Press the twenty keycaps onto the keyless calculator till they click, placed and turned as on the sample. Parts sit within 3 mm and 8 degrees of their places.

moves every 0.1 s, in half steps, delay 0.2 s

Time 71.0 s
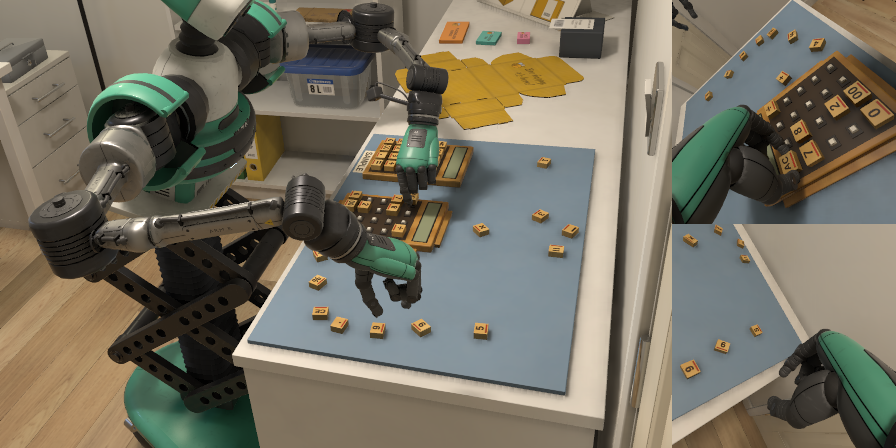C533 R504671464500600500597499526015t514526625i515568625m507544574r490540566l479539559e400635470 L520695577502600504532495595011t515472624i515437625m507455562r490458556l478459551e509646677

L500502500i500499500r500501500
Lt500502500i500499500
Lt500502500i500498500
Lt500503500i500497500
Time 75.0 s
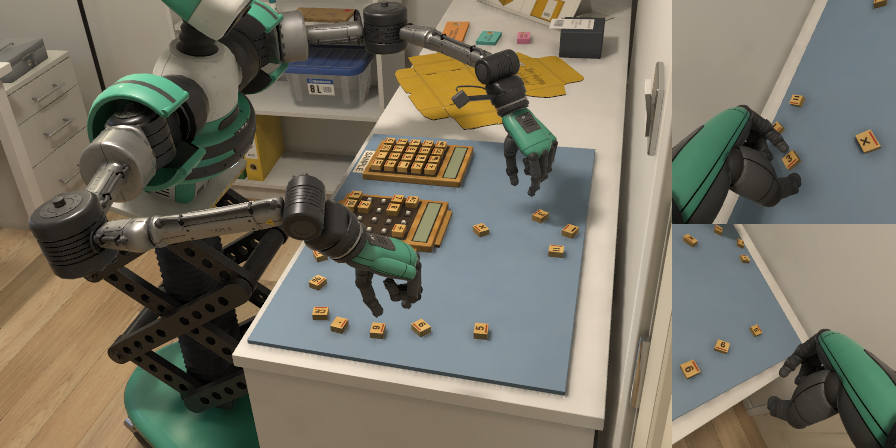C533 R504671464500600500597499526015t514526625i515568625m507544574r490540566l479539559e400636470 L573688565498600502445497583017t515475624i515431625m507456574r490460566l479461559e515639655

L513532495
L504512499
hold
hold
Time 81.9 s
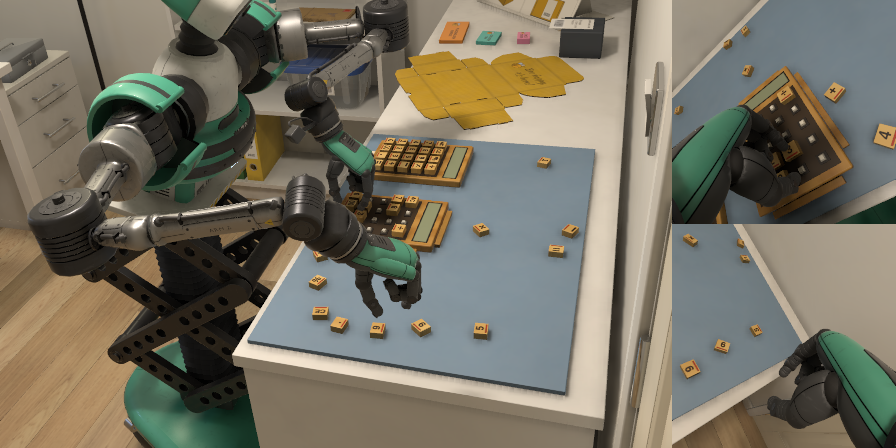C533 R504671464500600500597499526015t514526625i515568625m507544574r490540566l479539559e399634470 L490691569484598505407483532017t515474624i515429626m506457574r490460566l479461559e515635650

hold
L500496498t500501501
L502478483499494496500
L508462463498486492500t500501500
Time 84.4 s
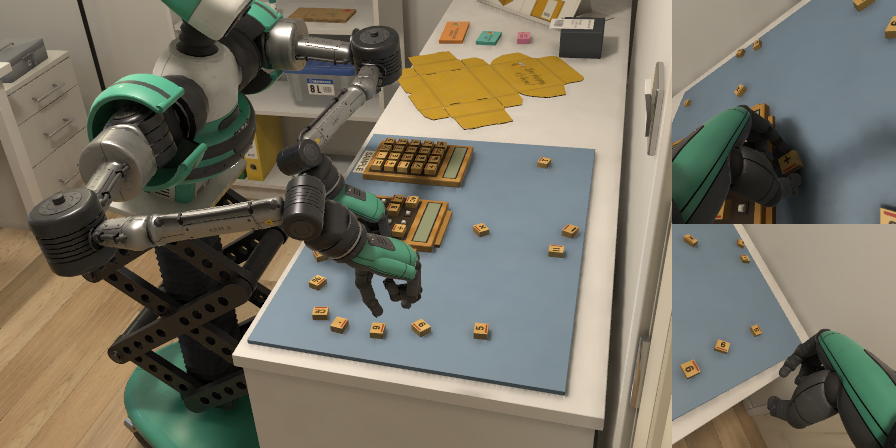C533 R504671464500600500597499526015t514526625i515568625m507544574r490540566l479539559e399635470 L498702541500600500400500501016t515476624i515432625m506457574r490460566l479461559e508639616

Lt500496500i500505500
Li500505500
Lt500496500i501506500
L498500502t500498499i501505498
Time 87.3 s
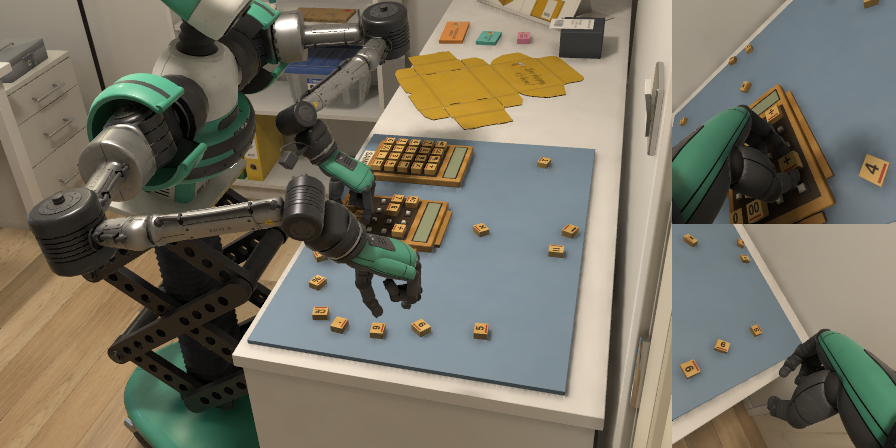C533 R504671464500600500597499526015t514526625i515568625m507544574r490540566l479539559e399634470 L492696560497600503405496529009t515470624i515438626m506455563r490457556l478458551e515634637

L498498500t500504500i500496500
L498488500500500502500m500500501
L498478500501502506500t500501500m500501505r500502504l501502502
L493478504501502512500m500502507l501503503
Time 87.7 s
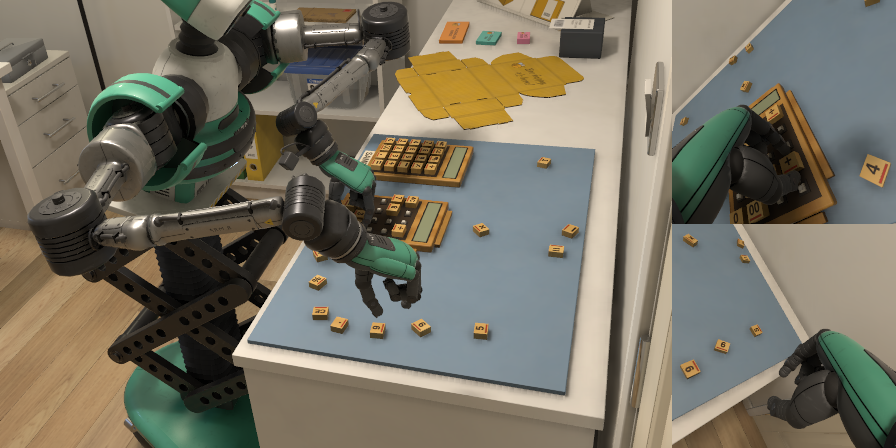C533 R504671464500600500597499526015t514526625i515568625m507544574r490540566l479539559e399634470 L492696560497600503404496529013t515473624i515435626m506455563r490457556l478458551e515634637

L483484506502502516500m500502505r500502507l501502505
L479492507504502516500m500500505r500500504
L481498506503502512500m500499505r500500503l500500502
L487504505m500499504r500500502l500500502
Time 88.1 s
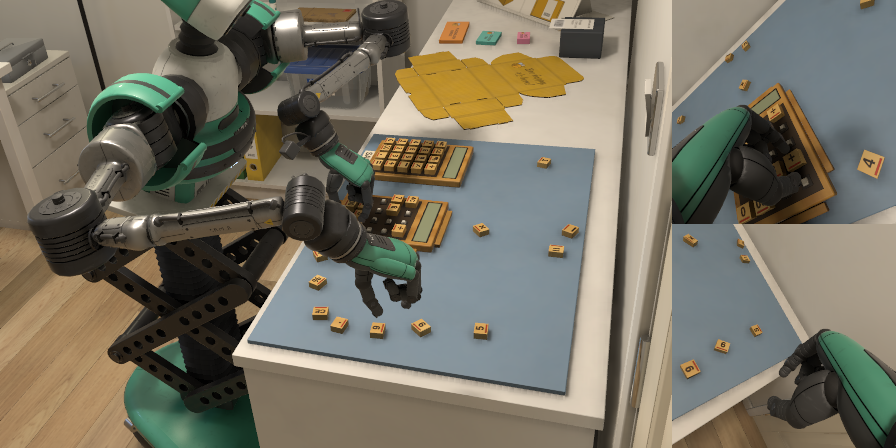C533 R504671464500600500597499526015t514526625i515568625m507544574r490540566l479539559e399634470 L490693561489599504405489530014t515474624i515432626m506457569r490459560l479461554e515634639

L495508503r500500502
L500514500m500500501r500500502
L500518500r500500502l500500502e500502498
L498524500
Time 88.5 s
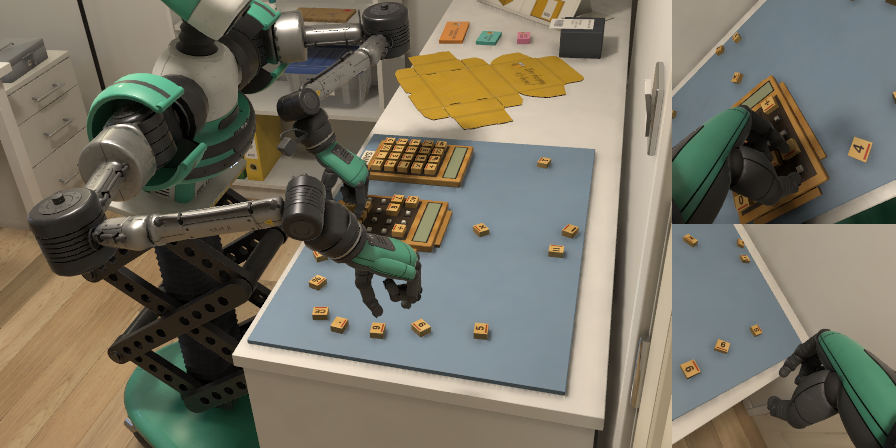C533 R504671464500600500597499526015t514526625i515568625m507544574r490540566l479539559e399634470 L487693562484599505406483531015t515474624i515432626m506457573r490459564l478461557e515635640

L497528503i499497500r500501501
Li499495501r500501501l501500501
Li499493502
L493506504i499492502
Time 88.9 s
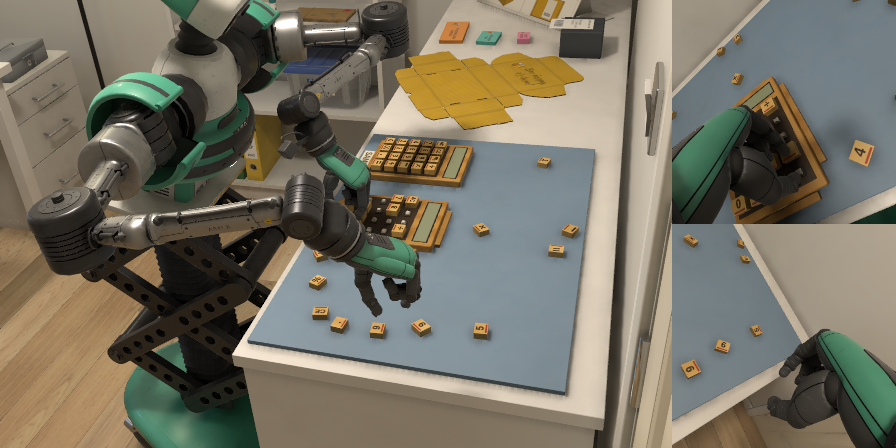C533 R504671464501600500597499526015t514526625i515568625m507544574r490540566l479539559e399634470 L488694561486599504406486531012t515474624i516437624m506457574r490459566l478461559e515635640

L493490504i499491503
L498480500i499491502
L506472499i499495501
L504478499i500502500
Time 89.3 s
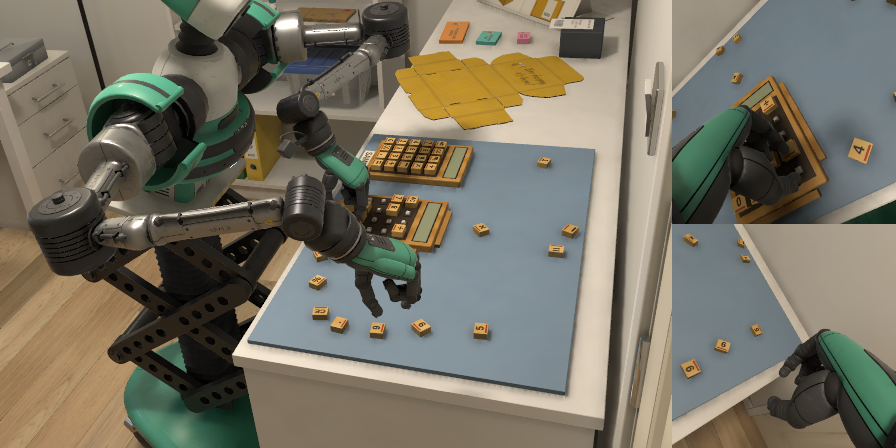C533 R504671464500600500597500526015t514526625i515568625m507544574r490540566l479539559e399634470 L487694561485599505406484531015t515474624i515432625m506457574r490460566l479461560e515635640

Li500504499
L500498500
Li500502499
L500496498500502500500t500501500
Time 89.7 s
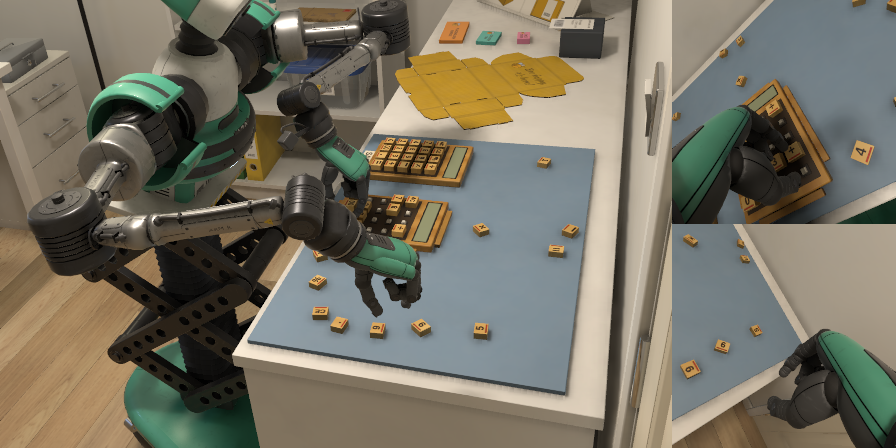C533 R504671464500600500597499526015t514526625i515568625m507544574r490540566l479539559e399634470 L488690561484599505406483531016t515474624i515430626m506457574r490460566l479461560e515633640

L497484488500512500500
L494472473500526498500
L489472449497540495500e494478475
L481476426497550495500
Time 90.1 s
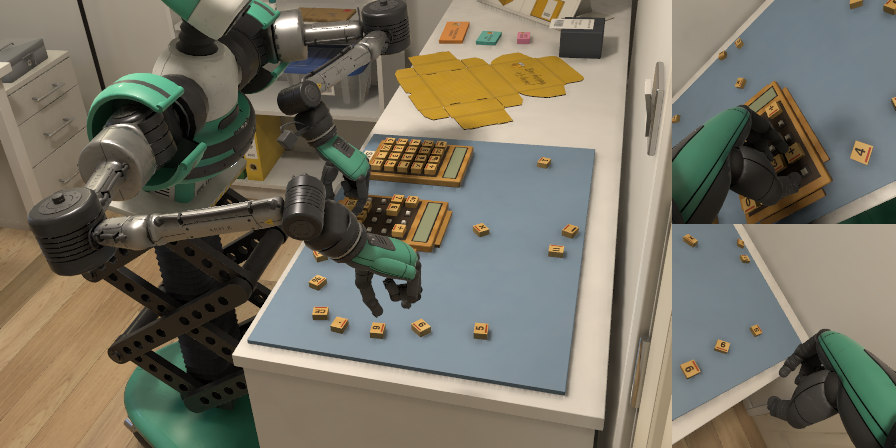C533 R504671464500600500597499526015t514526625i515568625m507544574r490540566l479539559e399634470 L488688560484599506408483534016t515475624i515432625m506457574r490460566l479461560e515633640

L479484406495560495500
L476490393493568495500
L474498383490574494500
L473506379490576494500e482516437
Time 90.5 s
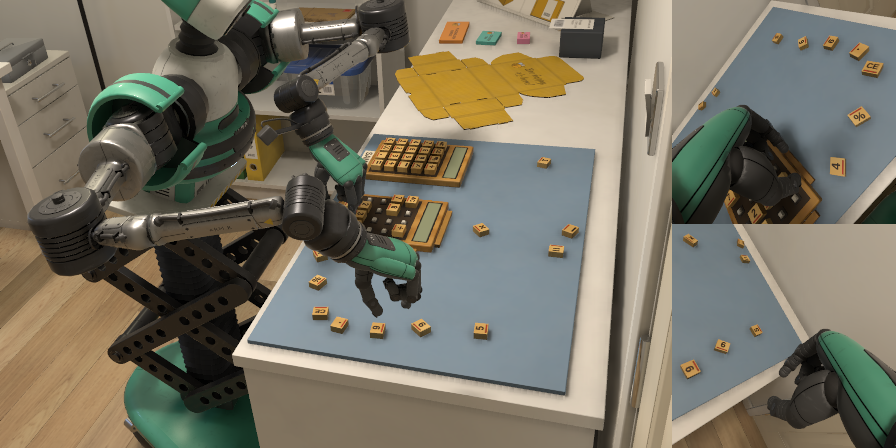C533 R504671464500600500597500526015t514526625i515568625m507544574r490540566l479539559e399634470 L485683546490599509424487564016t515475624i515432625m506457574r490460566l479461560e513630632

L474516383491574496500e478522437
L475524391489570498500e476532440
L479532406489562498500
L483542424490552500500
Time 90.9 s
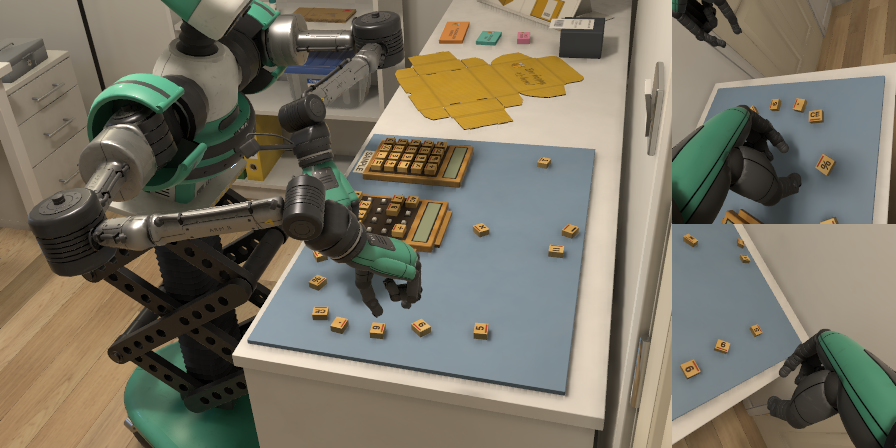C533 R504671464500600500597500526015t514526625i515568625m507544574r490540566l479539559e399635470 L480684522498600507467493594016t515475624i515432625m506457574r490460566l479461560e509633618

L488546447492542502500
L491548467494530501500
L495532485496516501500
L499512496
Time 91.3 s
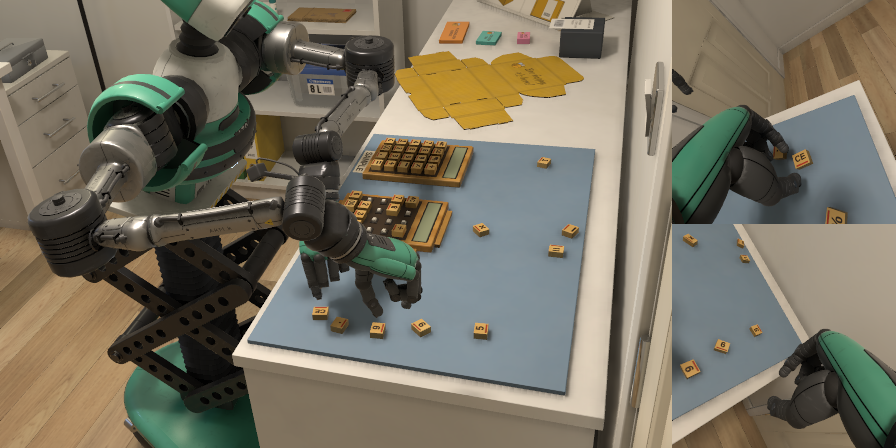C533 R504671464500600500597499526015t514526625i515568625m507544574r490540566l479539559e399635470 L477692505500600502506498600016t515475624i515432625m506457574r490460566l479461560e504642609

hold
hold
L500512500
L502524500498500500500
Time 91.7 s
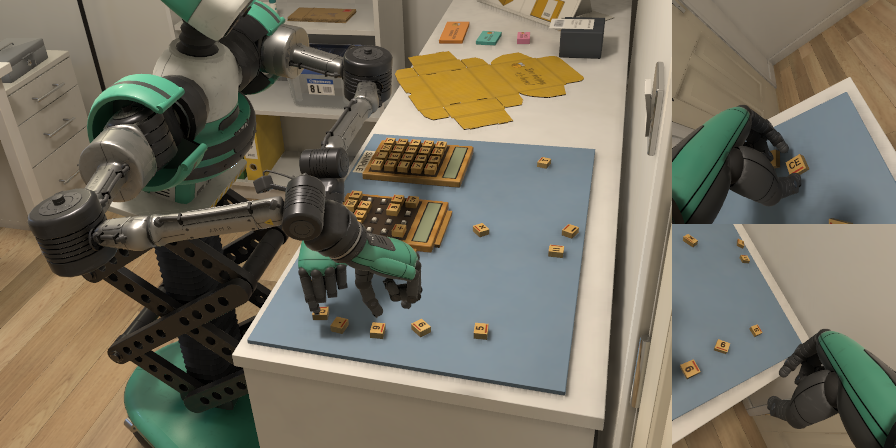C533 R504671464500600500597499526015t514526625i515568625m507544574r490540566l479539559e399635470 L476696503500600500513500599016t515475624i515432625m506457574r490460566l479461560e503645607

L502526500
L500520502t500497500i500502500
L500510500t500495500i500504500
L500504500t500495500
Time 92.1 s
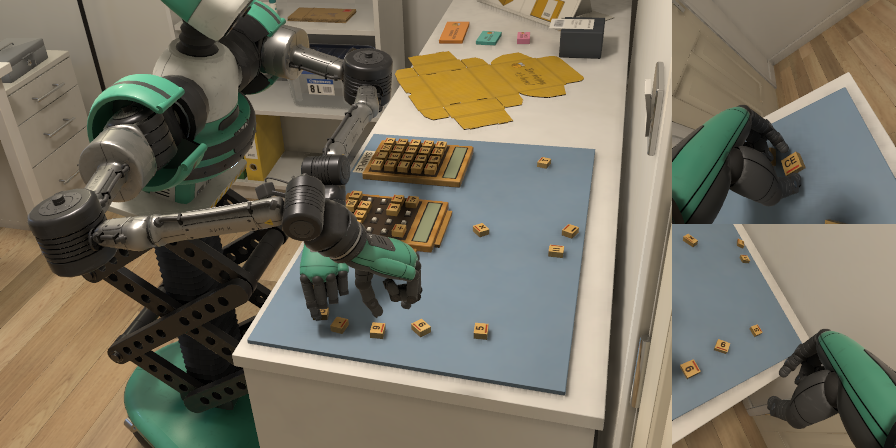C533 R504671464500600500597499526015t514526625i515568625m507544574r490540566l479539559e399635470 L476700503500600500513500599016t515475624i515432625m506457574r490460566l479461560e503647608

Lt500495500i500504500
Lt500496500i500504500
Lt500496500i501505500
Lt500497499i500503499
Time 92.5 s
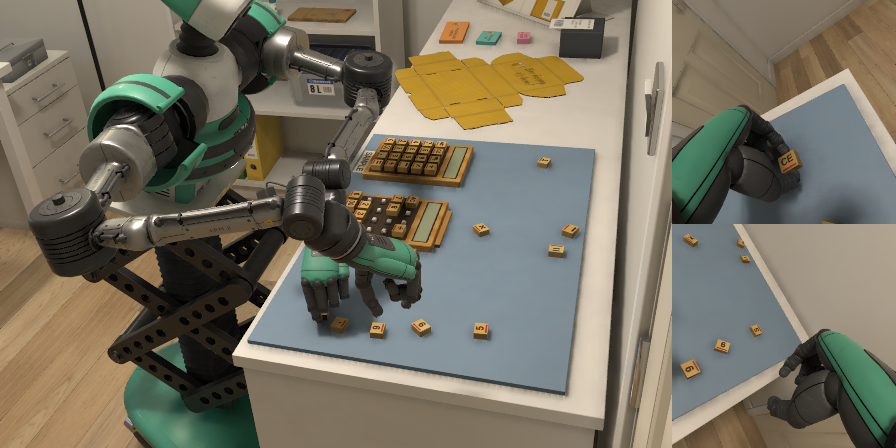C533 R504671464500600500597499526015t514526625i515568625m507544574r490540566l479539559e399635470 L476702503500600500513500599009t515470624i515435625m506457574r490460566l479461560e503648608

Lt501492497i502508497m500500498r500500498l500500498
Lt501486495i502513495m500500497r500500497
Lm500500497l501500497
Lm500500497r500500497l501499497
